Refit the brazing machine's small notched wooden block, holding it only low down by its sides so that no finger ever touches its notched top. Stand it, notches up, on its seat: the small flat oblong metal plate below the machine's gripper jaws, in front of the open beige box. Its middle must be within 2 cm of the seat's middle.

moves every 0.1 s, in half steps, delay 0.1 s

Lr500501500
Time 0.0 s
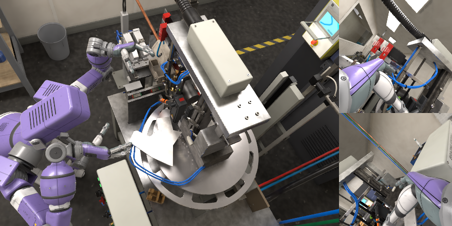C563 R482744347563516576577502436096t515488623i521606624m504606625r487607622e434773262 L500741433571518432430532436096t515512623i521394624m504394625r487393622e447815469

L501508496504502501500t500496501i500505501m500505500r500505500
L504522489507504504500
L506538481512506510500t500496501i500505501m500505500r500505500
L508554475517508514500t500494500i500505500m500505500r500505500
L508574473520512517500t500498500i500501500m500501500r500505500
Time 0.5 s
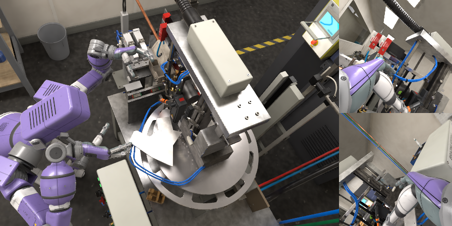C563 R482744347563516576577502436096t515488623i521606624m504606625r487607622e434773262 L501748430567526431426533441093t515508624i521400625m504399625r488399622e447816468

L508590473522516517500t500484502i500508501m500504500r500503500
L508602475521520519500t500498500i500501500
L504604480517520520500t500486501i500508501m500504500
L496606486511522518500t501476499i500513501m500508500
L488606492508526515500t500505499i500498499m500499500
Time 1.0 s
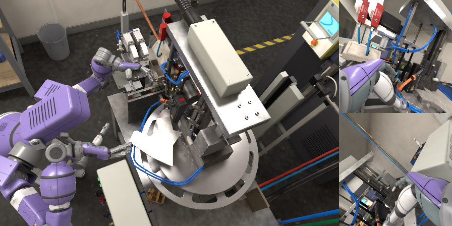C563 R482744347563516576577502436096t515488623i521606624m504606625r487607622e434773262 L502774423549548427413528459074t515495625i521408626m504404625r488403622e443830463

L475602494505530512500i500493499m500498500
L458596493500534508500
L442580490495534503500
L433564487495536496500
L428550482497536491500e446542458
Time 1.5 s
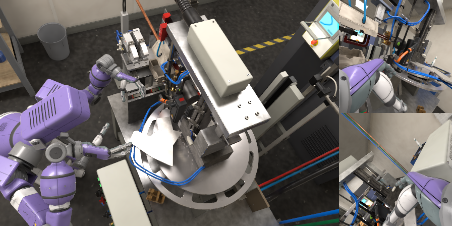C563 R482744347563516576577502436096t515488623i521606624m504606625r487607622e434773262 L490800420524550417404523487083t515502624i521404626m504404625r488403622e431850449

L427544477497536489500e440534465
L438540470500536485500e452526466
L452540460505536485500e455518476
L471542445510536487500e463512484
L490548430516534490500e486510485
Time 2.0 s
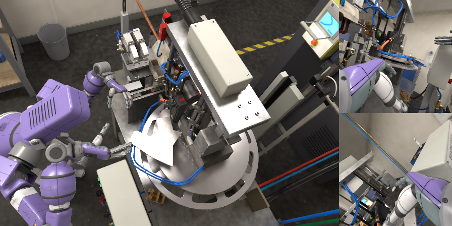C563 R482744347563516576577502436096t515488623i521606624m504606625r487607622e434773262 L473812411501550413408535519084t515503624i521404626m504404625r488403622e417859439

L508552421521530492500e508508481
L519552414525528493500e522506484
L523552407528526492500e529502488
L524552403530524491500e535502490
L523552405531522489500e539500489
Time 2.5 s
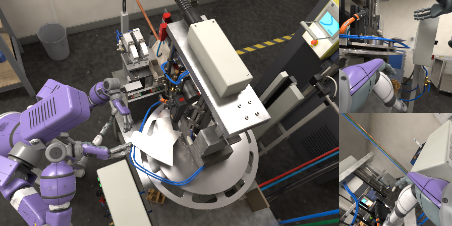C563 R482744347563516576577502436096t515488623i521606624m504606625r487607622e434773262 L475827389483568428421534551084t515503624i521404626m504404625r488403622e419861434

L521550406529520488500e540500485
L517550405528520486500e541500481
L515548406526520483500e541500477
L511548409525520481500e542500473
L509548411526522479500e542500467
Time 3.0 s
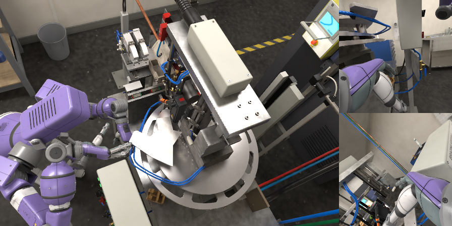C563 R482744347563516576577502436096t515488623i521606624m504606625r487607622e434773262 L480841364480586452438527574084t515503624i521404626m504404625r488403622e430861430

L510548413524522478500
L514548414522522477500
L515552417520522477500
L516552421520524477500
L519550426517524478500
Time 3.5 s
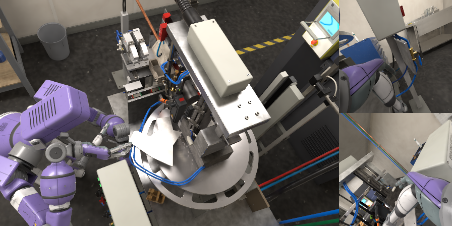C563 R482744347563516576577502436096t515488623i521606624m504606625r487607622e434773262 L483855342490596475461520590084t515503624i521404626m504404625r488403622e441861420

L524550430518526476500
L525550441515526478500
L526548450513526477500e523490465
L529546461513528477500
L532540472511528478500
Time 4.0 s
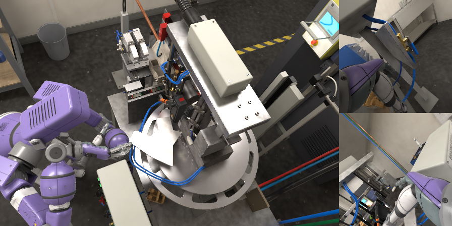C563 R482744347563516576577502436096t515488623i521606624m504606625r487607622e434773262 L489869326506599490489510599084t515503624i521404626m504404625r488403622e449858410

L534536483508530480500
L535532496504532480500
L532522504502530482500
L526514510500524485500
L520506510499516489500
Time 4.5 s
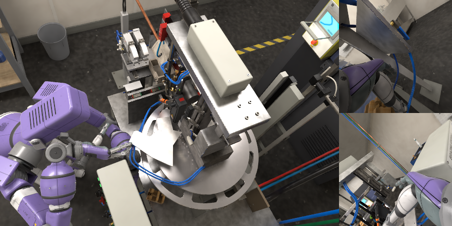C563 R482744347563516576577502436096t515488623i521606624m504606625r487607622e434773262 L498877324521597492518504598084t515503624i521404626m504404625r488403622e456854408

L512502510498512493500
L506500506499508496500
L505500504
hold
L502500501
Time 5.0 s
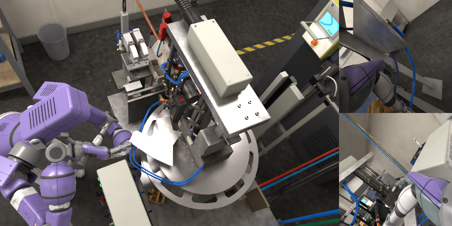C563 R482744347563516576577502436096t515488623i521606624m504606625r487607622e434773262 L501878326525596490526503596084t515503624i521404626m504404625r488403622e457853410

hold
L500500500
hold
L507502498
L519506491
L536510486
L552514483
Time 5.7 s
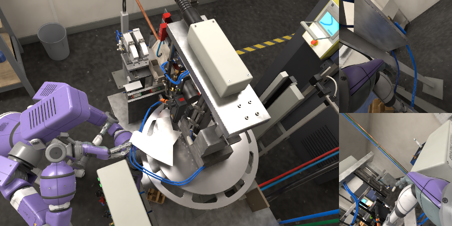C563 R482744347563516576577502436096t515488623i521606624m504606625r487607622e434773262 L504878324525596490526503596084t515503624i521404626m504404625r488403622e458852409

L560516481
L562520482
L562524484
L562528484
L548524486
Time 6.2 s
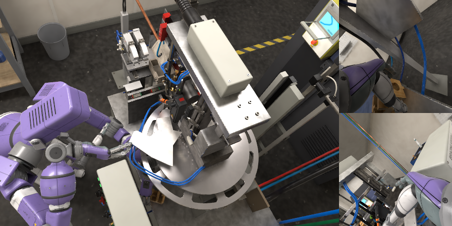C563 R482744347563516576577502436096t515488623i521606624m504606625r487607622e434773262 L520884320525596490526504596084t515503624i521404626m504404625r488403622e465846399

L534520492
L521514494
L512510495
L507506498
hold
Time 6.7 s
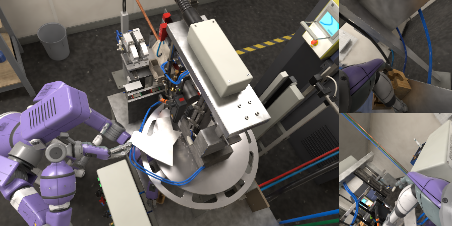C563 R482744347563516576577502436096t515488623i521606624m504606625r487607622e434773262 L527888317525596490526504596084t515503624i521404626m504404625r488403622e469842392

hold
Lt500499500m500501500r500501500
L500502500t500494500i500504500m500505500r500505500
hold
L500502500t500495500i500504500m500505500r500505500
Lt500495500i500504500m500505500r500505500
